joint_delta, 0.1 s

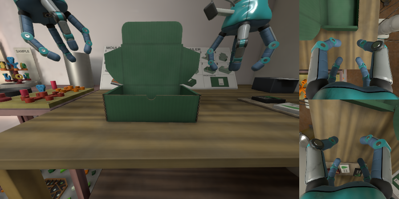R joints 106 64 -83 106 -68 89 -83, 432 -210 131, -2 -1 -100, 83 -56 -1, 65, tips 0 -39 123, 39 0 123, 0 39 123, -39 0 123. L joints 108 75 -86 111 -53 68 -81, 420 177 162, 1 -42 -91, -71 -64 28, 50, tips 0 32 123, 31 0 123, 0 -32 123, -32 0 123. Torso joints 388. Base. Head 0 17. Camera 171 0 125, 96 0 -30, 0 -100 0

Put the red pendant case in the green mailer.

R504523494511500502567505t500498500i502500500m500502500r498500500 L490539519510531502474501t500500500i501500501m500500500r500500500
